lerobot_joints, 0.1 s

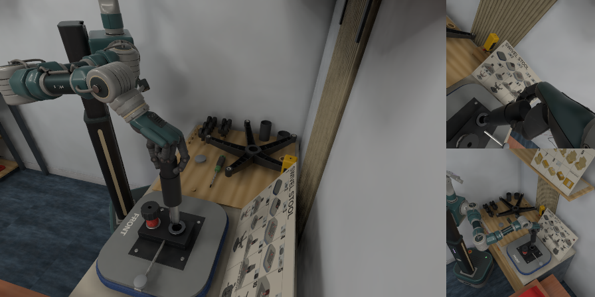R joints 85 145 -77 102 95 -61 -12, 96 -675 1056, -7 -12 -99, 84 -54 1, 34, tips 15 22 124, 24 72 126, 5 70 125, -10 43 56, -22 42 51. Torso joints 671. Base. Camera 32 -1149 1429, 33 75 -57, 92 -39 2
{"j1.pos": 85.3, "j2.pos": 144.9, "j3.pos": -76.5, "j4.pos": 102.1, "j5.pos": 95.1, "j6.pos": -61.4, "j7.pos": -11.8, "grip.pos": 35, "thumb_x.pos": 15.4, "thumb_y.pos": 21.8, "thumb_z.pos": 124.2, "index_x.pos": 24.4, "index_y.pos": 71.7, "index_z.pos": 125.6, "middle_x.pos": 4.7, "middle_y.pos": 69.6, "middle_z.pos": 124.9, "ring_x.pos": -10.4, "ring_y.pos": 42.9, "ring_z.pos": 55.9, "little_x.pos": -21.8, "little_y.pos": 41.6, "little_z.pos": 50.9, "t1.pos": 670.7, "forward.pos": 0.0, "left.pos": 0.0, "turn_left.pos": 0.0}

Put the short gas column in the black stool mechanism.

{"j1.pos": 86.0, "j2.pos": 145.2, "j3.pos": -78.6, "j4.pos": 102.8, "j5.pos": 94.0, "j6.pos": -59.9, "j7.pos": -11.7, "grip.pos": 20, "thumb_x.pos": 19.4, "thumb_y.pos": 61.5, "thumb_z.pos": 108.2, "index_x.pos": 21.0, "index_y.pos": 47.7, "index_z.pos": 117.6, "middle_x.pos": 5.1, "middle_y.pos": 51.2, "middle_z.pos": 117.1, "ring_x.pos": -10.6, "ring_y.pos": 43.2, "ring_z.pos": 55.6, "little_x.pos": -21.4, "little_y.pos": 41.6, "little_z.pos": 51.0, "t1.pos": 671.1, "forward.pos": 0.0, "left.pos": 0.0, "turn_left.pos": 0.0}
